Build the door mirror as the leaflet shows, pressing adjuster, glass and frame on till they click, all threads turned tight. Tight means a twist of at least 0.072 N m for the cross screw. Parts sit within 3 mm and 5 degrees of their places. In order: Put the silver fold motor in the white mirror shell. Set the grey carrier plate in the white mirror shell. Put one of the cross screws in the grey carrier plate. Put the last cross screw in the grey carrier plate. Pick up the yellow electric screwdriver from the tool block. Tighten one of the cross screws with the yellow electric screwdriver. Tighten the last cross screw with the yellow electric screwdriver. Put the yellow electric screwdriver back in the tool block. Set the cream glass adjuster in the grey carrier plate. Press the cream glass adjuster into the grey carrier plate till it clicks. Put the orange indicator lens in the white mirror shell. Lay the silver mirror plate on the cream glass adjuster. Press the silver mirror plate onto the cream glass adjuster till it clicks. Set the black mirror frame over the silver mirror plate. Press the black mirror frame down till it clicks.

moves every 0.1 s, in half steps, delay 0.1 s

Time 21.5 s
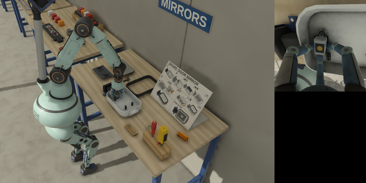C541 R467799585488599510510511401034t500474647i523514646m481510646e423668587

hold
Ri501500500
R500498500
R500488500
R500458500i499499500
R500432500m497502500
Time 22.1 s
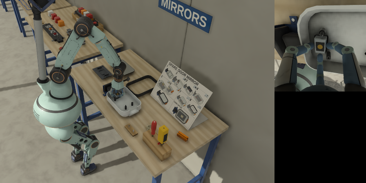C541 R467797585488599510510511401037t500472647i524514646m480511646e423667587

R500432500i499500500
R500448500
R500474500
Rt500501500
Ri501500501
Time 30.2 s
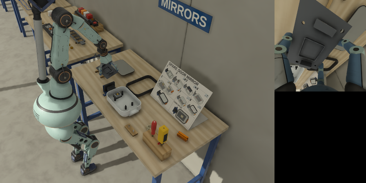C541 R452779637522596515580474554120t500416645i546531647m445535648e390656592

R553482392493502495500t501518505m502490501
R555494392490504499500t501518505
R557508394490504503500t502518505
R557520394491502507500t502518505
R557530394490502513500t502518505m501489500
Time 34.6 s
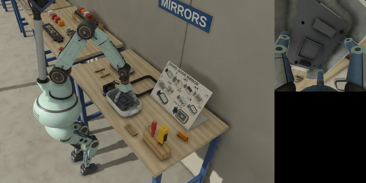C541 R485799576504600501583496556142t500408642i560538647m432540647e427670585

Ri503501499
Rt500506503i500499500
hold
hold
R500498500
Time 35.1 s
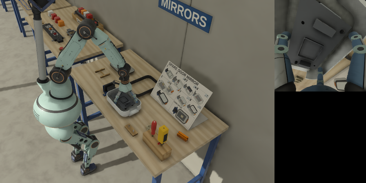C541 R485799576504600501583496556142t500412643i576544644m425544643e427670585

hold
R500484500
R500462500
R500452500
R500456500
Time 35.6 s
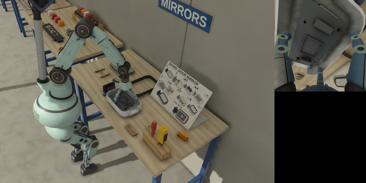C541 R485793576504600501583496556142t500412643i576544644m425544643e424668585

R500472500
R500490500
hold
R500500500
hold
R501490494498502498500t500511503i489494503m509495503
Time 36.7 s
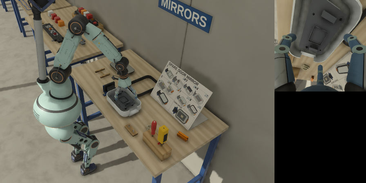C541 R486783567512599499586490551136t500423646i565537647m434538646e415664584

R509502404497520488500t500510500i490495500m511494500
R509504404497520494500t500511500i490494500m511494500
R511506405500522502500t500510500i490494500m511493500
R512506403503522508500t500508500i490494500m511494500
R513510405506520515500t500508500i490494500m511494500
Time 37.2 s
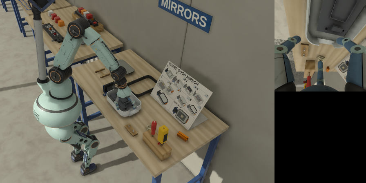C541 R489784541520598494593483533101t500435647i548528647m452528646e419665575

R513514405508520521500t500509500i490494500m511494500
R512528417508518521500t500510500i490494500m510494500
R510548437506514517500t500510500i490494500m510494500
R505556462505508513500t500510500i489494500m510494500
R502548484t500512500i489494500m510494500
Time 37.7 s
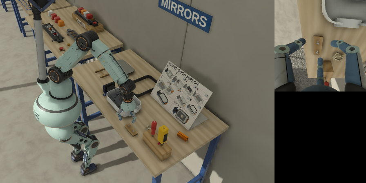C541 R492791517503600499599497516070t500449647i534520647m467519646e433677559

R500534496t500512500i489494500m510494500
R500520502t500512500i490494500m510494500
R500510502t500512500i495497500m504497500
Rt500512500i496497500m504497500
Rt500512500m502499500
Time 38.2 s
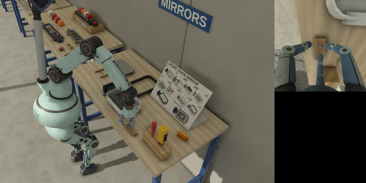C541 R492799515500600500599500514037t500466647i520512647m480511647e437682555

R500500500t500502499i496498499m504498499
Rt500504498i492496497m508496497
Rt500502499i498499499m502499499
Rt500507499i494497498m505497498
Rt500510497i492495495m508495496
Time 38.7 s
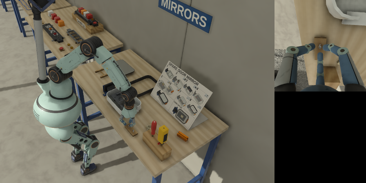C541 R492799515500600500599500514021t500476645i514508645m486508645e437682555

Rt500510497i490494494m510494495
R500502500t500499502i506503503m494503503
R502508500i510506505
R502514500
R502516500
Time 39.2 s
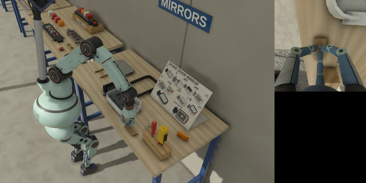C541 R493800515500600500599500514016t500482646i513507645m487507645e438683555

R500516500
R500512500
R500508500
R500506500
R500506500
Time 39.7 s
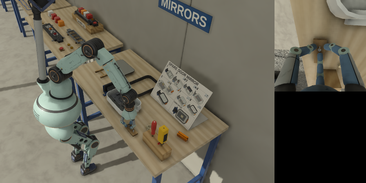C541 R493803515500600500599500514024t500480647i517510647m482510647e439685554

hold
hold
hold
Rt500506500i496497500m505498500
hold
Ri496497500m505497500
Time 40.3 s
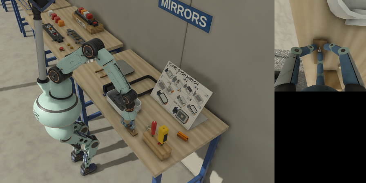C541 R493804515500600500599500514020t500482647i516509647m484509647e439685554

Rt500506500i495497500m505497500
Rt500505500i495498500m505497500
Rt500505500i495498500m505497500
Rt500506500i495497500m506497500
Rt500506500i495497500m506497500
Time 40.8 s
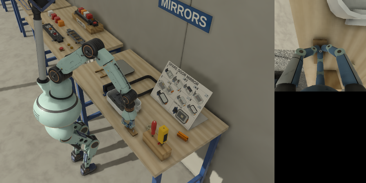C541 R493804515500600500599500514005t500490647i510506647m491505647e439685554

Rt500502499i497498498m503498498
Rt500504496i493496495m507496495
R500502500t500505496m508495494
Rt500504497i495498497m506497496
Rm505497497
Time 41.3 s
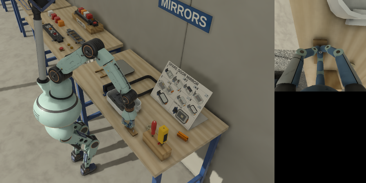C541 R493804515500600500599500514000t500492646i507504646m493504647e439685554

hold
hold
R500486500
R500472502
R492456515498496496500
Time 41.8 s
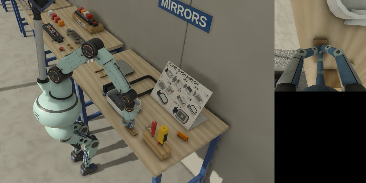C541 R493802515500600500599500514000t500492646i507504646m493504646e439684555

R484444532497490492500
R473434559493482487500
R464432582490476483500
R458442596490472485500
R456454599491470489500
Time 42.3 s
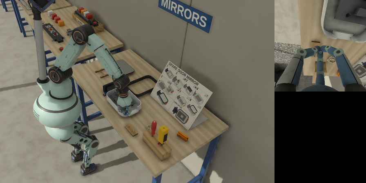C541 R486786530513599495595490530000t500492646i507504646m493504646e425670567

R456468601497470496500i495497497m506496496
R455482603500468502500t500504498
R455496605501468508500
R455508605502468516500
R458518600506470521500
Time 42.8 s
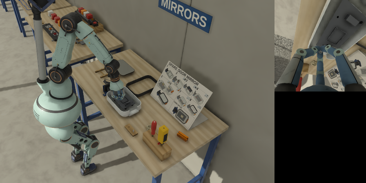C541 R473780558515599495582491556000t500492646i507504646m493504646e406660583

R465528587505474523500
R477534562504480517500
R486534537505488511500
R492526515503494506500
R498514504
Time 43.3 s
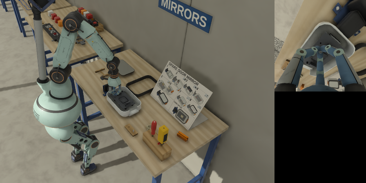C541 R466788576501600500571500571000t500492646i507504646m493504646e408660587

R500506500
R502504500
hold
hold
hold
hold
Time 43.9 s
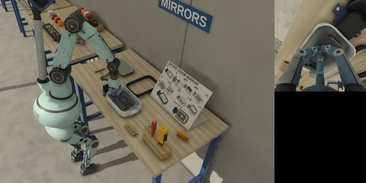C541 R466790576500600500570500571000t500492646i507504646m493504646e410661587

R500502500
R500506500
R500508500
R500508500
R500510500
R500510500
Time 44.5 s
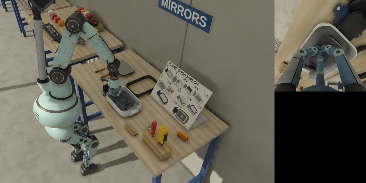C541 R466791576500600500570500571000t500492646i507504646m493504646e411662587

R500510500
R500510500
R500510500
R500508502
R500506502
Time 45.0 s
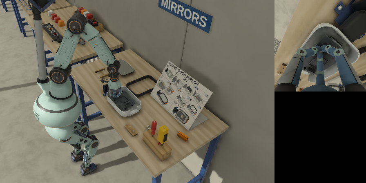C541 R466794576500600500570500571000t500492646i507504646m493504646e413663587

hold
hold
Rt500503499i496497498m504497498
Rt500501499i499499499m501499499
R500500500t500499500i501501500m499501500
Rt500497500i503502500m497502500
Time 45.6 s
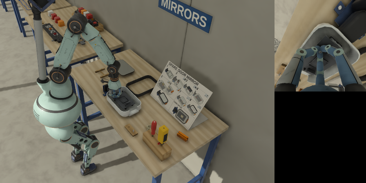C541 R466794576500600500570500571000t500492646i508504646m493503646e414663587

Rt500495500i504503500m496503500
Rm496502500
Ri502501500
hold
hold
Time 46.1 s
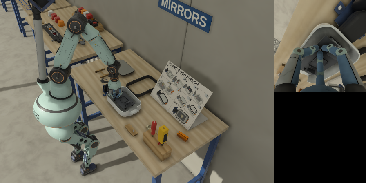C541 R466794576500600500570500571010t500487646i512507646m489506646e414663587

R500498500
R500492500
R500470500
R500452500t500499500m499501500
R498464498i501501500
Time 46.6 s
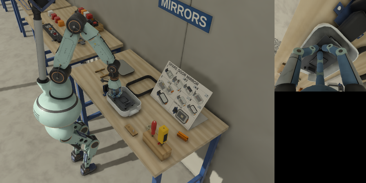C541 R466792576500600500570500571011t500487646i512507646m488506646e411662587

R498488498
hold
R502500500
R502496498t500494501i505503501m495503501
R506482487498500496500
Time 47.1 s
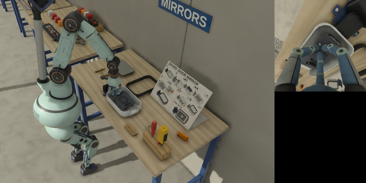C541 R466787576500600500570500571013t500486646i513507646m487507646e408660587

R514470469497500490500
R527480439494500479500t500498500i502501500
R539496412491500471500
R544506399491500473500
R545510397490500479500
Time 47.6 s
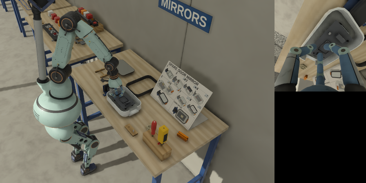C541 R472783563514599497570492571024t500480647i517510647m482510647e405659585

R547512397492500485500
R549514397493500493500
R549516397496500502500
R549518397499500508500
R548522399502500514500
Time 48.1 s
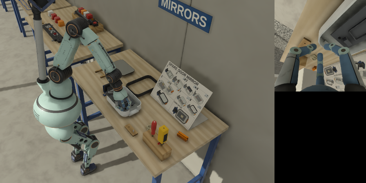C541 R485786535524597492568489572025t500480647i518510647m482510647e417665574

R550526399506500521500
R545532407509500523500
R540536420510500521500
R529536441506500517500
R518534464503500510500
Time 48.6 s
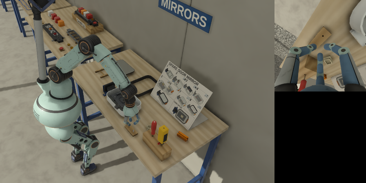C541 R497793510505600498569498572025t500480647i518510647m482510647e437682554

R508524485
R502512496500500500500
R500506500
hold
R500502502
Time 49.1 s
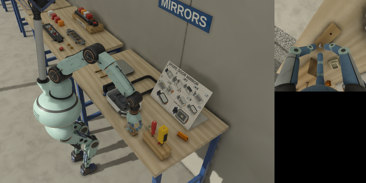C541 R500799505500600500569500572025t500480647i518510647m482510647e441690549

hold
hold
hold
R500506500
R500510502
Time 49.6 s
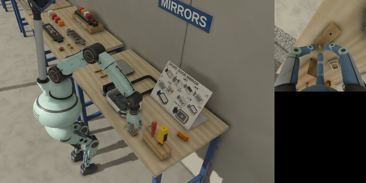C541 R500799505500600500569500572025t500480647i518510647m482510647e441690549

R500514502
R500516502
R500514500
R500510500
R500508500
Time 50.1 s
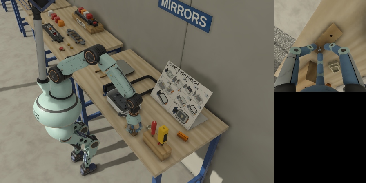C541 R500803506500600500569500572025t500480647i518510647m482510647e443691549

hold
R500502500
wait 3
Rt500505500i495497500m505497500
hold
Rt500505500m506497500
